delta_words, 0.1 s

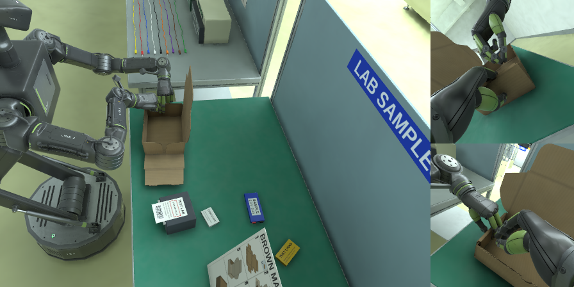R -189 1018 1036, 12 92 36, 92 -25 32, 0, tips 15 41 124, 24 53 125, 6 51 126, -10 40 66, -22 39 59. L -151 1083 1087, 7 87 -50, -11 50 86, 6, tips 15 -48 121, 24 -70 124, 7 -67 125, -10 -43 54, -22 -41 51. Base. Camera 1117, 7 77 64, 100 -10 0

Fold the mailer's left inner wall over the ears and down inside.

R left 6 up 8 away 15 tipnear 2 cw 1 tipright 8t501513495i498493497m499493496r500500498l501500498 L left 2 down 15 near 3 cw 1 close 6t502484492i498513497m499513495r500500501l501501501 B500500500
